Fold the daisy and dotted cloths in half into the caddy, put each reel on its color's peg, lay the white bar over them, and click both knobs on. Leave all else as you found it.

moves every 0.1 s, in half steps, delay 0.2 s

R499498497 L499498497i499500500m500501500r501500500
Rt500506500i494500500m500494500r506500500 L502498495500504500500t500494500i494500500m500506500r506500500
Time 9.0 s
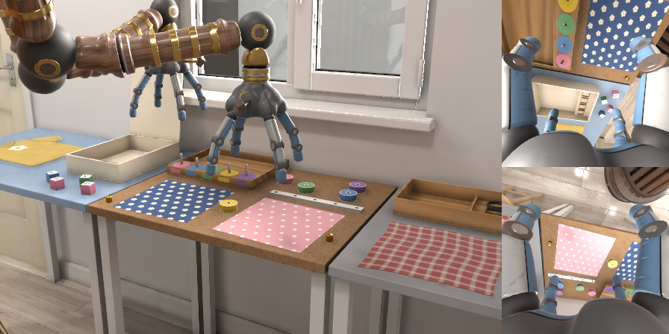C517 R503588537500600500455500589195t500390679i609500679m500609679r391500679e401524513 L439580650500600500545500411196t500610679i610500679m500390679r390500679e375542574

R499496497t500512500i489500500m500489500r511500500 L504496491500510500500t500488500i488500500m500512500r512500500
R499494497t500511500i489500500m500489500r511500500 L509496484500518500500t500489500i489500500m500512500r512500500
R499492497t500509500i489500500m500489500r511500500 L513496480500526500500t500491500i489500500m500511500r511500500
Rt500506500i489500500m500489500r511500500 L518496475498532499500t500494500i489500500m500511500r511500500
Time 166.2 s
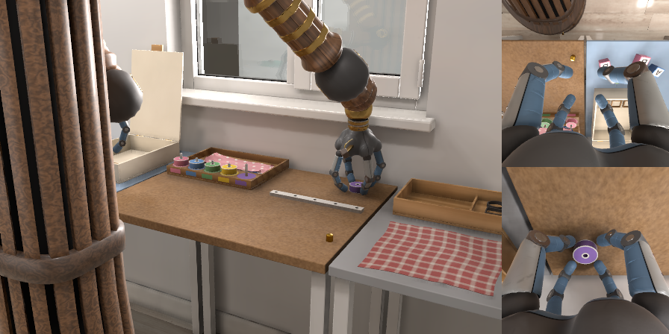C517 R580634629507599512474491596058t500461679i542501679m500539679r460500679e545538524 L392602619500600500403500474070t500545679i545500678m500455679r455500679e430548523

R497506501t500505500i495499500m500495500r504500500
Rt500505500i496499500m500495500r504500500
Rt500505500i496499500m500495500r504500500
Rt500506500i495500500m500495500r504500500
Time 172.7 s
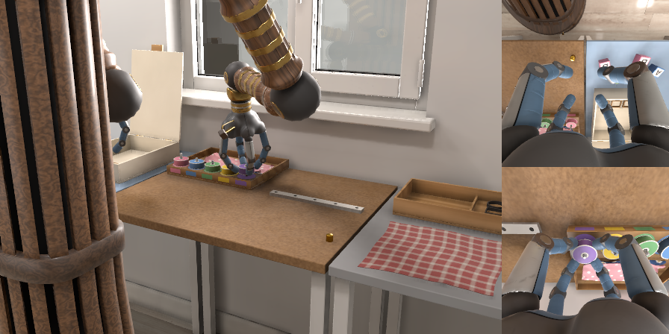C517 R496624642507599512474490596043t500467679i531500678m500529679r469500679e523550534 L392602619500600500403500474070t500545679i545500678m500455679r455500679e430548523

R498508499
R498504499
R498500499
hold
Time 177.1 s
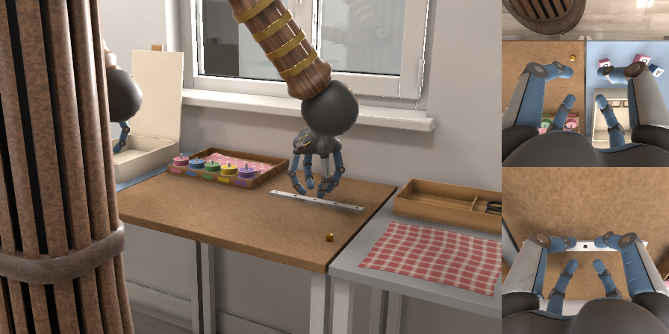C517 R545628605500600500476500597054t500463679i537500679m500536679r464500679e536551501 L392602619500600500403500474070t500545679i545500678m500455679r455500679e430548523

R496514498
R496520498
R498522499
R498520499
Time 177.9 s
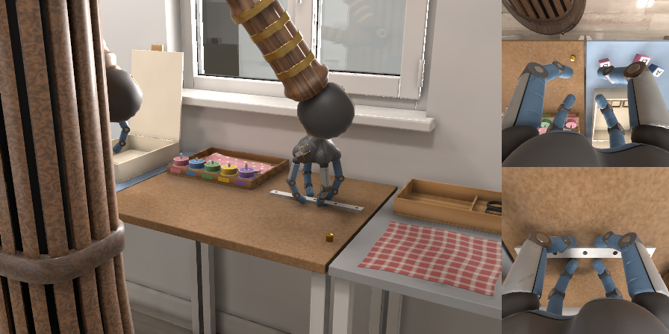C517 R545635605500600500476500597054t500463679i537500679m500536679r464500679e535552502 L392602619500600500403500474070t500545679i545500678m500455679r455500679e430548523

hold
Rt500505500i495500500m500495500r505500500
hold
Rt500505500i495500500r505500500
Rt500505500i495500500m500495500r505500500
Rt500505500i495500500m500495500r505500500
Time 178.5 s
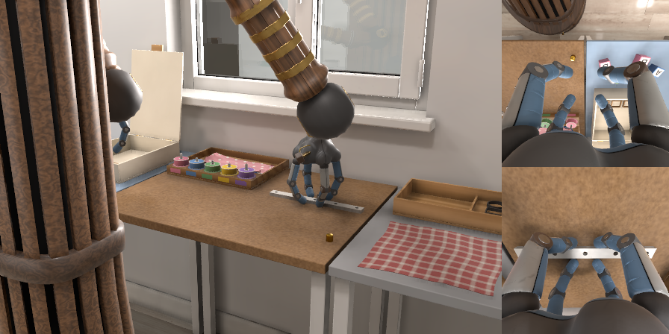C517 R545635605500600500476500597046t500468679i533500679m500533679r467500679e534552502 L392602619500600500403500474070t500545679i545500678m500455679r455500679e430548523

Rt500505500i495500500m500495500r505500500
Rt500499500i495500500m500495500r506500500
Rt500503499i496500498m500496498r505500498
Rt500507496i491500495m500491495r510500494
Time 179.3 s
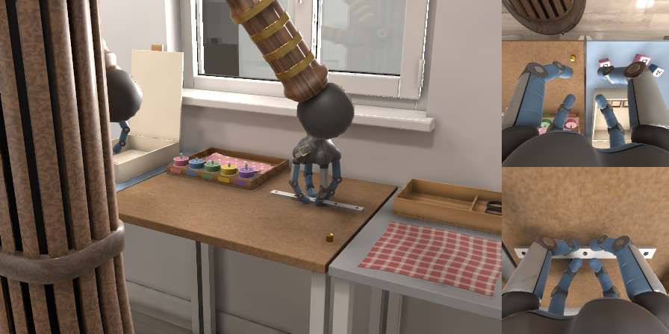C517 R545635605500600500476500597031t500474678i524498677m498524677r476502676e535552502 L392602619500600500403500474070t500545679i545500678m500455679r455500679e430548523

Rt500501500i497503498m503496498r504497498
Rt500501500i496503498m503495498r505497498
R498492499t500499500i499502499m503498499r502497499
R498474499
R498454499t500501500i497503499m502497499r503498499
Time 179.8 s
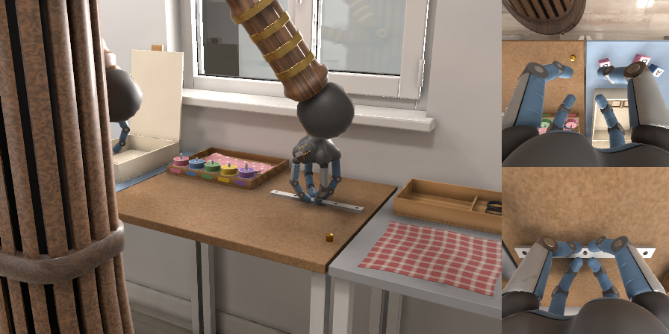C517 R545634605500600500476500597027t500477676i523498676m497523676r477503677e535552502 L392602619500600500403500474070t500545679i545500678m500455679r455500679e430548523

R498436499t500502499i495503498m502496498r504498498e522486499
R498428499t500503499i494502497m502495497r505498497 L496500498
R497426501t500504498i493502496m502493496r507498496
R482436512t500505498i492502496m502492496r508498496
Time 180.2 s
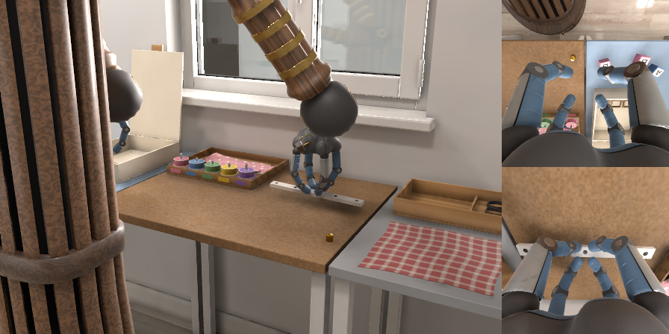C517 R545622605500600500476500597027t500476677i523498677m498523676r478502676e538550500 L392602619500600500403500474070t500545679i545500678m500455679r455500679e430548523

R454454530i491503495m502492496
R427474546r508498496
R414490556e487498564
R411498559t500505497e483496567
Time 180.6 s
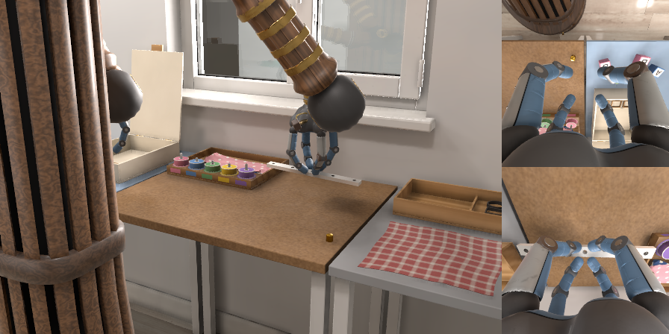C517 R539612609500600500476500597025t500476677i523497676m497521675r479503676e539549507 L392602619500600500403500474070t500545679i545500678m500455679r455500679e430548523

R409498558e481496568
R409498558
R409498558
R408500560502498501500
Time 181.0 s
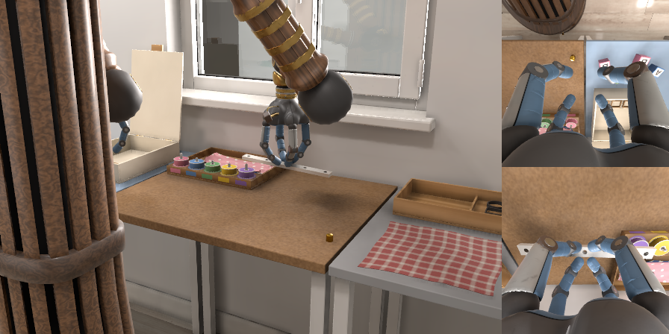C517 R520612622500600499476501597025t500477677i523497676m497521675r479503676e534548522 L392603619500600500403500474070t500545679i545500678m500455679r455500679e430548523

R408498560
R411498559e471482575
R411498559e469478576
R411498559e462478575
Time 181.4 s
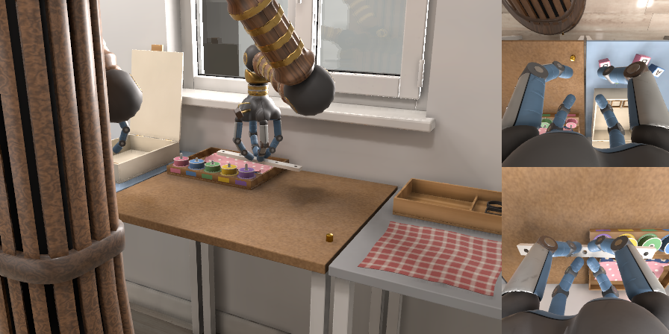C517 R498612637500600499475501597025t500477676i523497676m497521675r479503676e528545538 L392603619500600500403500474070t500545679i545500678m500455679r455500679e430548523

R411498559
R413498558
R417498553
R438502540503498499500
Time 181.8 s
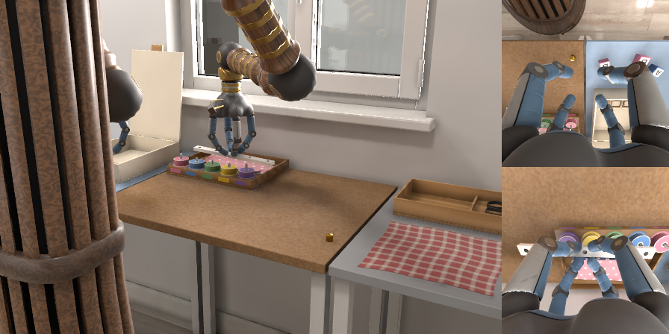C517 R479612651500600499475501597025t500477676i523497676m497521675r479503676e518540555 L392603619500600500403500474070t500545679i545500678m500455679r455500679e430548523

R467508520
R490510507
R499508502
R500506500
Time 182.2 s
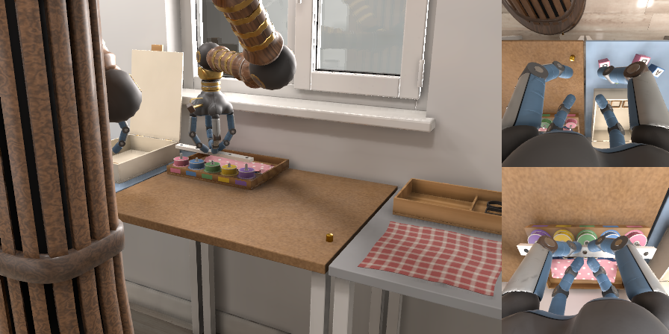C517 R470613657501600499474501597025t500477676i523497676m497521675r479503676e512538562 L392603619500600500403500474070t500545679i545500678m500455679r455500679e430548523

R498502499
R498500499
hold
hold
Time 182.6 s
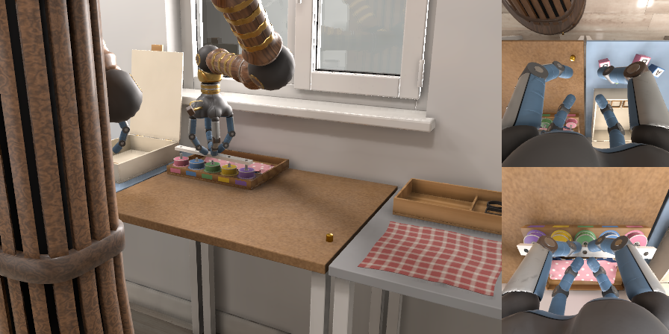C517 R469615657500600500474500597025t500477676i523497676m497521675r479503676e511538562 L392603619500600500403500474070t500545679i545500678m500455679r455500679e430548523

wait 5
R501498498
R500500500499498497500
R500502500499496497500
R500506500
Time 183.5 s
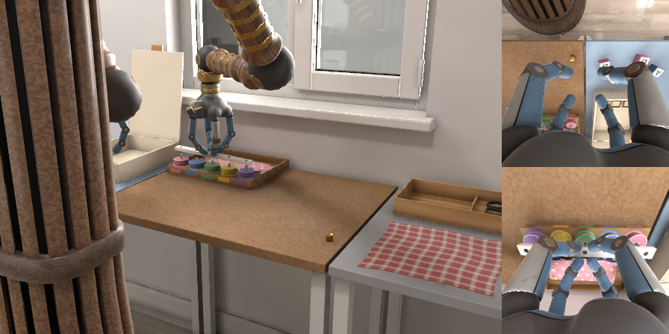C517 R470615657500600500474500597025t500477676i523497676m497521675r479503676e511538562 L392603619500600500403500474070t500545679i545500678m500455679r455500679e430548523

R500508500
R499508497
R499508497
R499510497
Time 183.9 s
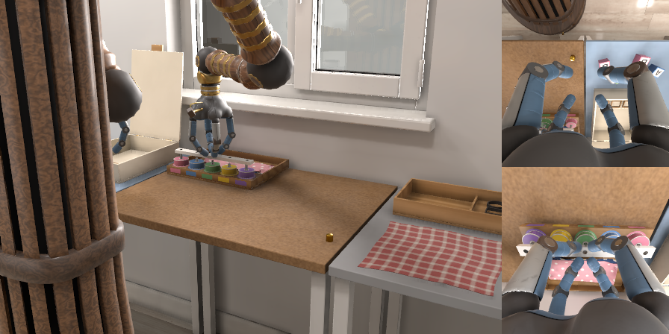C517 R470617658501600499472501596025t500477676i523497676m497521675r479504675e510538563 L392603619500600500403500474070t500545679i545500678m500455679r455500679e430548523

R498510499e499494506
R498508499
R501508498
R500498500
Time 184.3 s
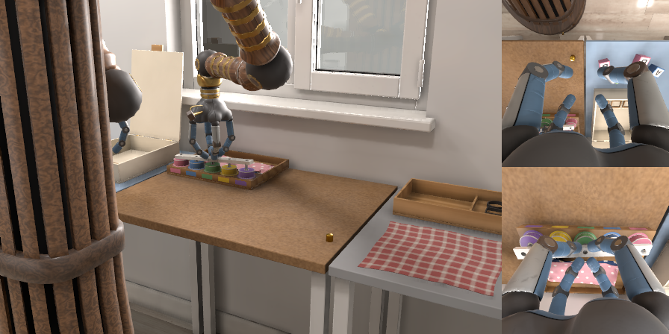C517 R470618658501600499472501596024t500477676i522496676m496521675r479504675e510537563 L392603619500600500403500474070t500545679i545500678m500455679r455500679e430548523

R500498500
hold
hold
hold
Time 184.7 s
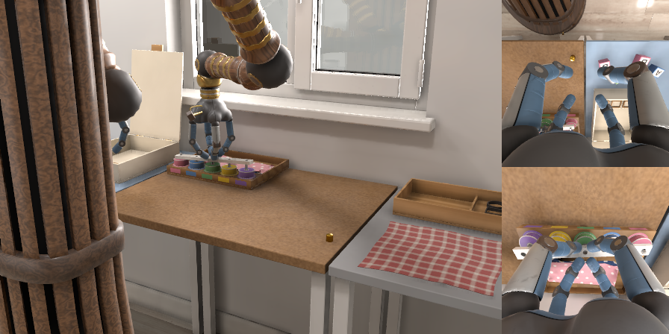C517 R470618658501600499473501596024t500477676i522496675m496521675r479505675e510537563 L392603619500600500403500474070t500545679i545500678m500455679r455500679e430548523

hold
R501498498
R501490498
R501484498
R499482497
R499484497
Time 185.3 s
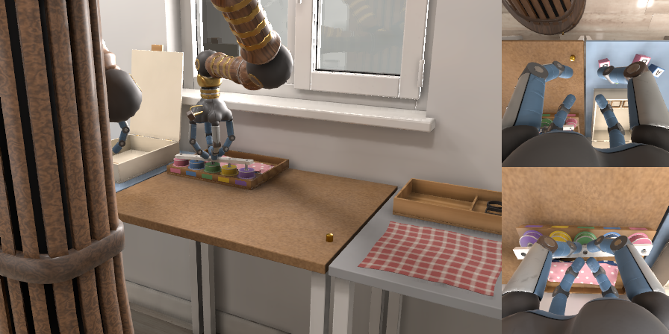C517 R470617658501600499472501596024t500477676i522496675m496521675r479505675e511537563 L392603619500600500403500474070t500545679i545500678m500455679r455500679e430548523

R498488499
hold
R499498497
hold
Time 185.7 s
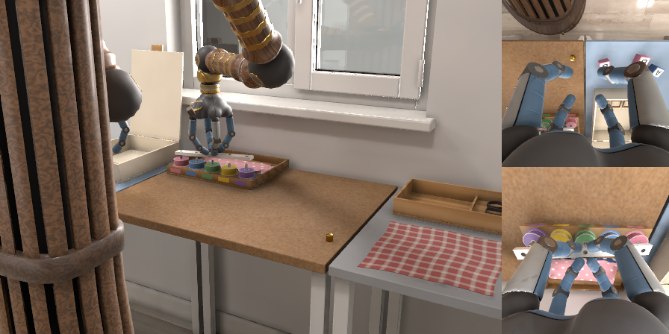C517 R470615658501600499472501596024t500478676i522496675m496521675r479505675e511537563 L392603619500600500403500474070t500545679i545500678m500455679r455500679e430548523

hold
R501500494504504506500
R501502492506506511500
R501504494505504509500
R499508497
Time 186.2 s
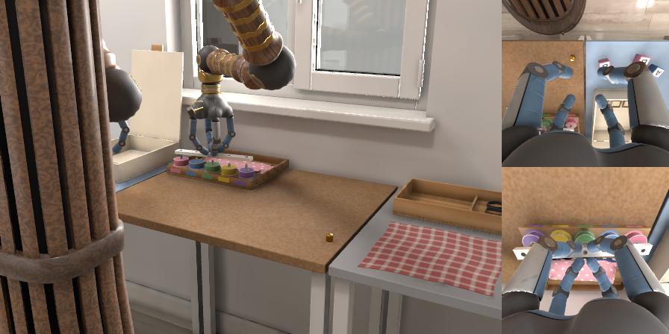C517 R470615657497600502475498597024t500478676i522496675m496521675r479505675e513539560 L392603619500600500403500474070t500545679i545500678m500455679r455500679e430548523

R498510499
R498510499
R498508499
R499508497
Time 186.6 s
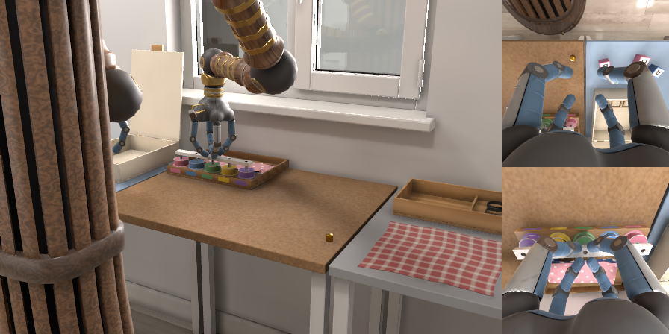C517 R470618657496600502475497597024t500478676i522496675m496521675r479505675e512540559 L392603619500600500403500474070t500545679i545500678m500455679r455500679e430548523

R499508497
R499510497
R499508497
R499506497
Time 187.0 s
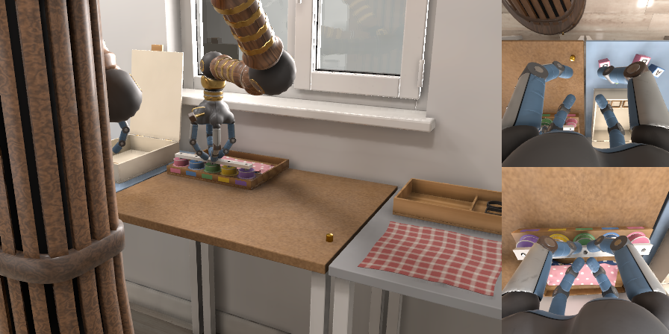C517 R470620657496600502475497597024t500478676i522496675m496521675r479505675e512541559 L392603619500600500403500474070t500545679i545500678m500455679r455500679e430548523

R499504497
hold
hold
hold
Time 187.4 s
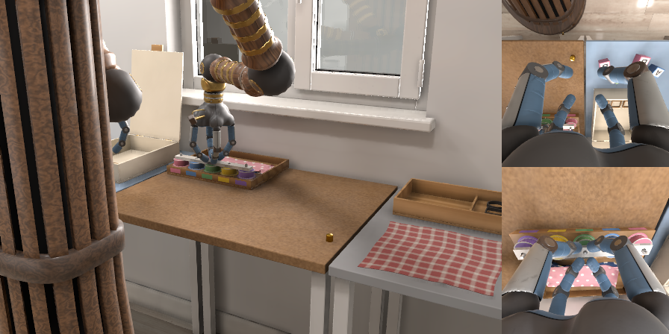C517 R470621657496600502475497597024t500478676i522496675m496521675r479505675e511541559 L392603619500600500403500474070t500545679i545500678m500455679r455500679e430548523

R499496497t500502499i495504498m504495498r505496498
R499494497t500496501i503504500m504503500r496496500
Rt500488503i512504503m504512503r487496503
Rt500486503i515504503m504515503r484496503
Ri513502503m502514503r486497503
Rm500507502r493499502
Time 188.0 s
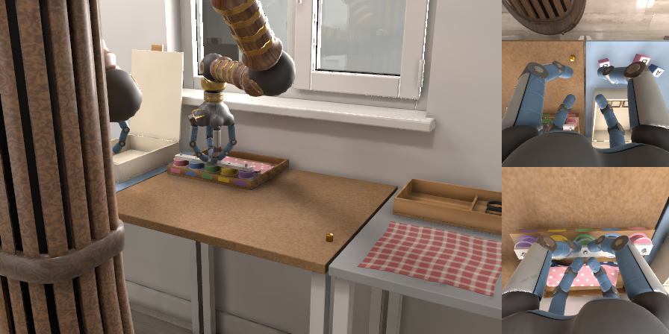C517 R470620657496600503475497597037t500471678i528499677m499527677r473502677e511541558 L392603619500600500403500474070t500545679i545500678m500455679r455500679e430548523

R500496500t500503501i498500501m500498501r502499501
R501482498t500505500i495500500m500495500
R507466490t500505500m500494500r506500500
R522464466t500503498i496500498m500495498r505500498e531504474
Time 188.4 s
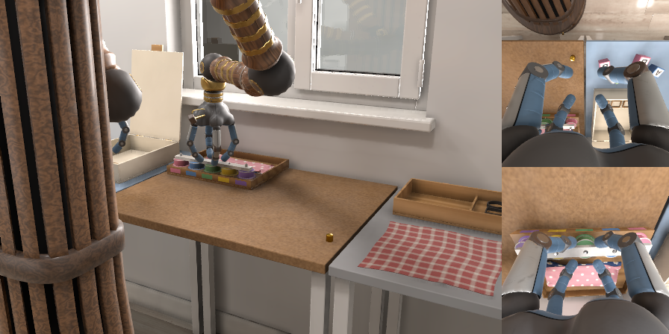C517 R470620657496600502475497597050t500465679i536500679m500535679r464500679e512541558 L392603619500600500403500474070t500545679i545500678m500455679r455500679e430548523

R537472440t500510496i486500494m500486494r514500494
R551484424498500499500t500502499i497500499m500497499r503500499
R555494415t500506498i491500496m500490496r510500496
R559500412t500509496i486500493m500485493r515500493
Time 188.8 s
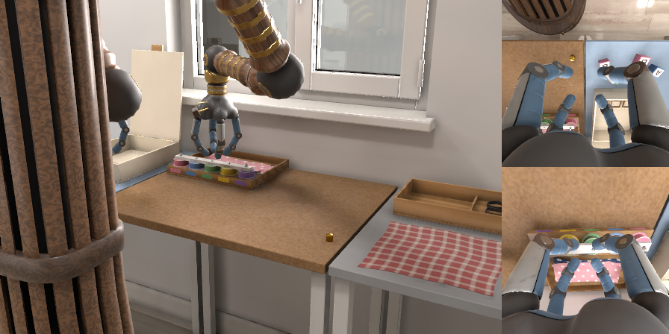C517 R476613648496600503475496597032t500473676i526500676m500525676r474500676e519545547 L392603619500600500403500474070t500545679i545500678m500455679r455500679e430548523

R559500412t500498501i502500501m500502501r499500501e527530414
R556500413t500493503i509500505m500510505r490500505e525524415
R556500413496500498500
R555502415t500496502
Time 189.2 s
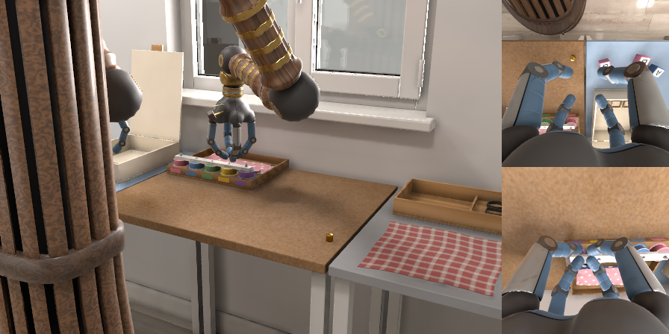C517 R488613629496600503475496597022t500477675i520500674m500518674r481500674e524553526 L392603619500600500403500474070t500545679i545500678m500455679r455500679e430548523

R556500418497498497500m500503501e528504423
R557500416e550484426
R559500412496500498500e546484422
R559500412e530490417
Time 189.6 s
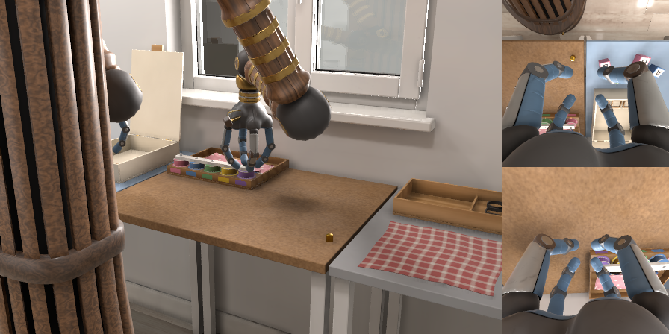C517 R501613611498600503474496597040t500470679i529500678m500529679r471500679e530554507 L392603619500600500403500474070t500545679i545500678m500455679r455500679e430548523

R558500414e524488417
R556500413496500498500
R556498413
R556498413
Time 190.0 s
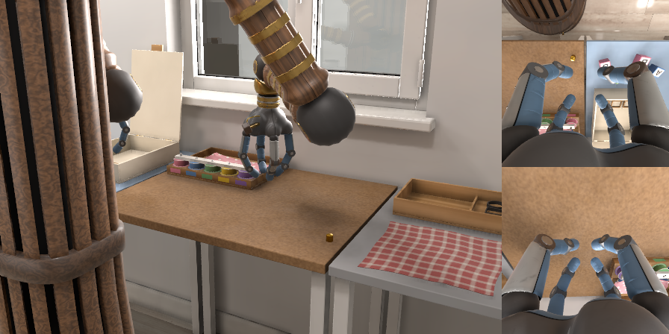C517 R513613593498600503475497597040t500470679i529500679m500530679r471500679e535552487 L392602619500600500403500474070t500545679i545500678m500455679r455500679e430548523

R558500414
R560500415496500498500
R558498414
R556498413
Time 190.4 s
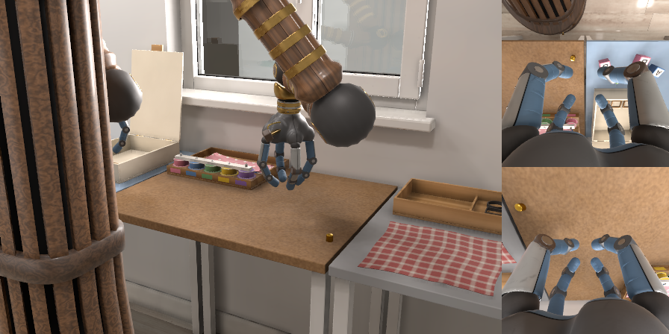C517 R526613574499600502475498597040t500470679i529500679m500530679r470500679e539545467 L392603619500600500403500474070t500545679i545500678m500455679r455500679e430548523

R556500413
R554510417498498499500
R552524422e509456436
R539546443498500499500e528448462
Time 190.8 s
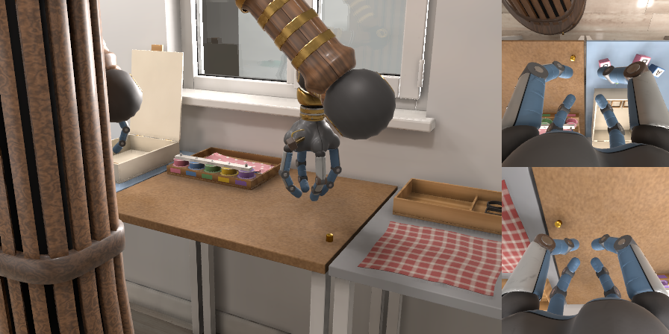C517 R539613555499600501475499597040t500470679i529500679m500530679r470500679e541536448 L392603619500600500403500474070t500545679i545500678m500455679r455500679e430548523

R522564464e543448491
R511554481e539462506
R503530493e525480509
R496514498e519486511
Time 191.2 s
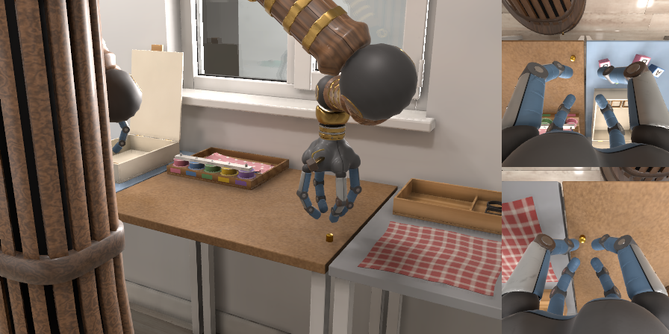C517 R546625544500600500474500597040t500470679i529500679m500530679r470500679e547526444 L392603619500600500403500474070t500545679i545500678m500455679r455500679e429548523

R496506498e517486510
R498502499e512490507
R498502499
hold
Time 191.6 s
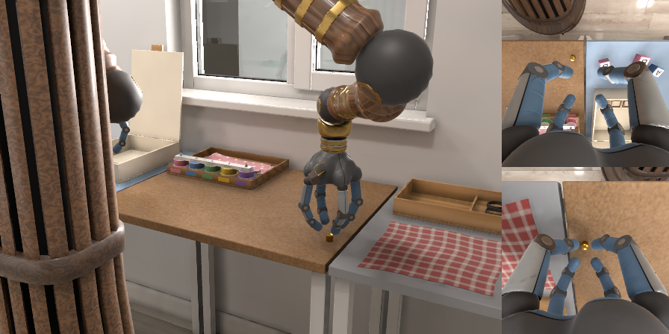C517 R547628543500600500474500597040t500470679i529500679m500530679r470500679e551524445 L392603619500600500403500474070t500545679i545500678m500455679r455500679e430549523

hold
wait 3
R496498500
hold
hold
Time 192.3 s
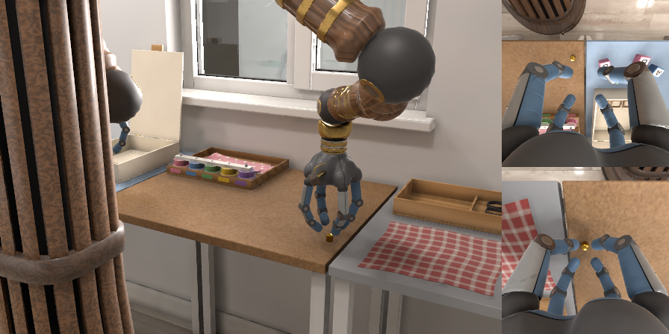C517 R546629544500600500474500597040t500470679i529500679m500530679r470500679e551524445 L392603619500600500403500474070t500545679i545500678m500455679r455500679e430549523

hold
R498504499t500505500i496500500m500495500r505500500
R497512497t500510500i490500500m500489500r511500500
R497520497t500512500i488500500m500488500r512500500
R498522499t500512500i488500500m500487500r513500500
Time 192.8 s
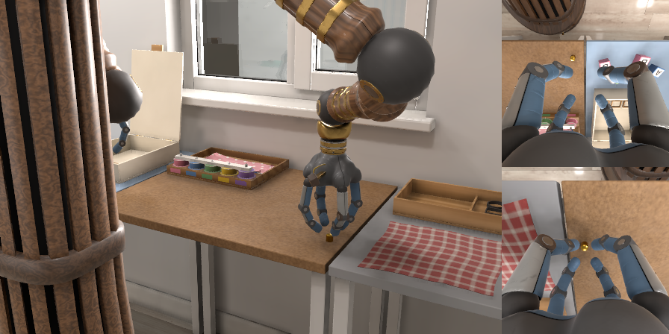C517 R546630543500600500474500597032t500474679i526500679m500526679r474500679e551524446 L392603619500600500403500474070t500545679i545500678m500455679r455500679e430549523

R497518501t500502499i497500498m500496498r503500498
R498512499t500505498i493500497m500492496r508500496
R496508498t500504497i493500496m500492495r508500495
Rt500506498
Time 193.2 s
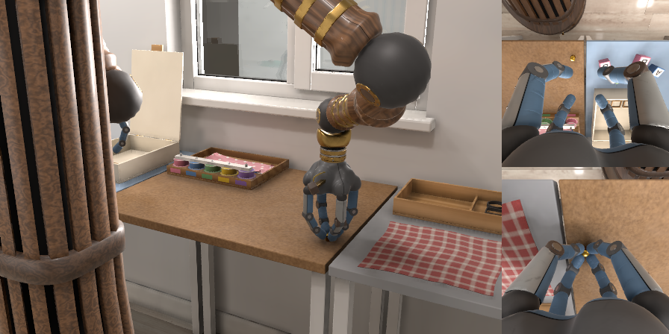C517 R546634543500600500474500597014t500483678i517500678m500516678r484500678e550526447 L392603619500600500403500474070t500545679i545500678m500455679r455500679e430549523

Rt500506497i492500496m500492496r508500496
Rt500507496m500491495r509500495
Ri490500495m500490495r510500495
Rt500508495i489500494m500489494r511500494
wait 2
R498486499
R497464501
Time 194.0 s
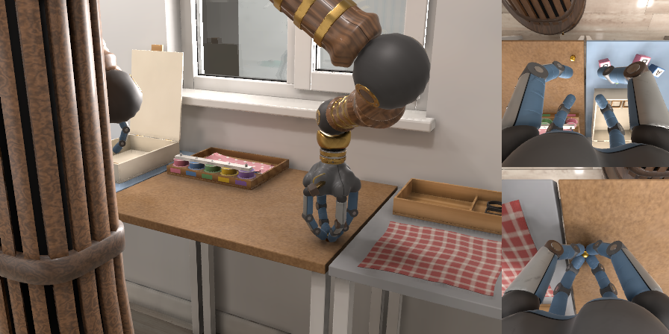C517 R546634543500600500474500597011t500484677i515500677m500515677r485500677e550526446 L392603619500600500403500474070t500545679i545500678m500455679r455500679e430549523

R496436505t500507496i491499495m500491495r509500495
R491418511t500505498i493499497m500493497r507500497
R480418530t500506497i493499496m500492496r508500496
R469430556t500507496i491500495m500491495r509500495
